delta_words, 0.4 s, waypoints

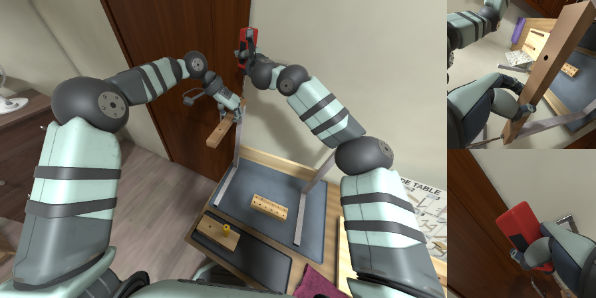R 52 161 592, -69 10 71, 72 -4 70, 6, tips 17 28 100, 18 50 102, 4 43 101, -10 50 101. L 27 325 446, 13 95 27, -91 1 42, 23, tips 14 -19 104, 21 -54 105, 7 -54 105, -8 -36 47. Base. Head 6 48. Camera 823, 0 74 67, 100 0 0

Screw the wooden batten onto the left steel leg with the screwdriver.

R right 2 up 1 near 1 tipaway 0 close 6t504534481i498479491m499496498r500494498 L right 0 tipaway 0 close 16t506452471i495526487m497524487r500501501 B500500500
